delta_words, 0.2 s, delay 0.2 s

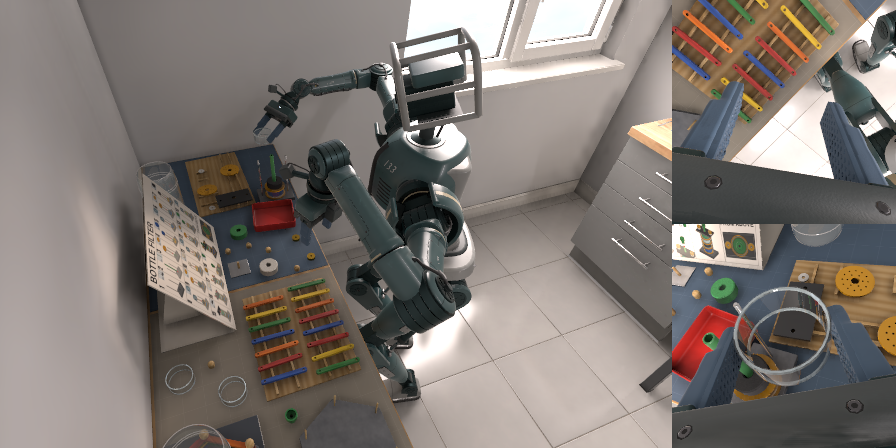R -237 765 1246, -59 52 -61, -72 0 69, 63. L -32 637 647, -13 99 11, 64 0 77, 59. Base. Camera 979, 1 69 72, 100 -2 0

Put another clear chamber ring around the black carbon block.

R right 23 down 6 near 47 tipaway 0 close 5 L right 0 close 1 B500500500
